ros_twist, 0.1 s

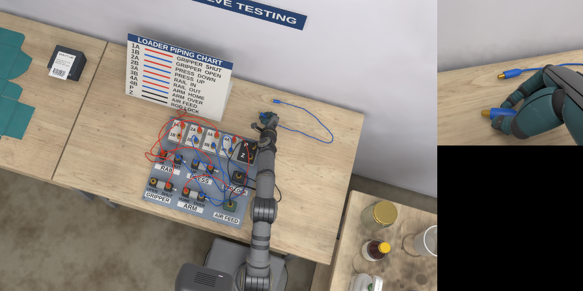R 714 145 3, 43 56 -71, 79 -61 0, 4, tips 14 27 105, 13 51 106, 6 37 57. Base. Camera -41 137 1957, 28 7 -96, 30 -95 2

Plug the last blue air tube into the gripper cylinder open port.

twist: {linear: {x: 0.000, y: 0.000, z: 0.000}, angular: {x: 0.00, y: 0.00, z: 0.00}}
gripper: {position: 0.003}
thumb: {thumb_x: 0.000, thumb_y: -0.030, thumb_z: 0.010}
index: {index_x: 0.000, index_y: 0.020, index_z: 0.010}
middle: {middle_x: 0.000, middle_y: 0.000, middle_z: 0.000}
cmd_vel: {linear: {x: 0.000, y: 0.000}, angular: {z: 0.00}}
